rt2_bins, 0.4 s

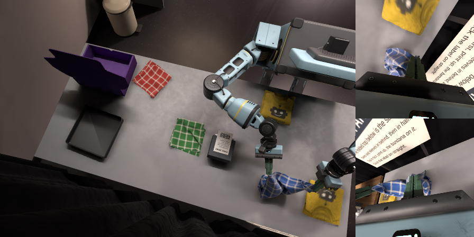R 667 -89 978, 80 32 -51, 14 -93 -35, 1. L 677 123 967, 53 -8 -85, 84 21 50, 3. Base. Camera 877 -407 2142, -28 -12 -95, -29 96 -4

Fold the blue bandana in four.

0 118 121 146 90 115 151 254 117 129 148 139 106 107 242 128 128 128
